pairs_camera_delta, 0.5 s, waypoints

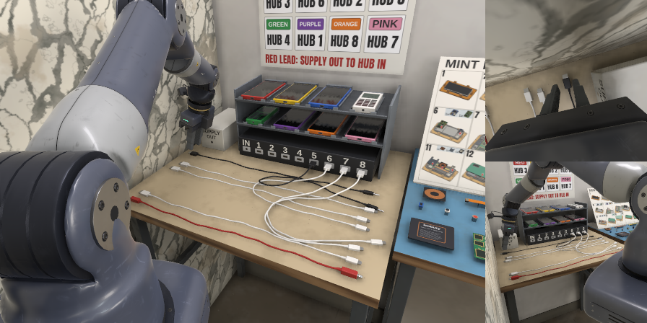R -151 -57 998, -21 78 60, 49 -45 75, 28. Base. Camera 471, -7 -87 -49

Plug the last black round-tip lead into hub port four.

position x=+0 y=+14 z=+8 rotation rx=+0.0 ry=+0.5 rz=+0.3 grip=-3
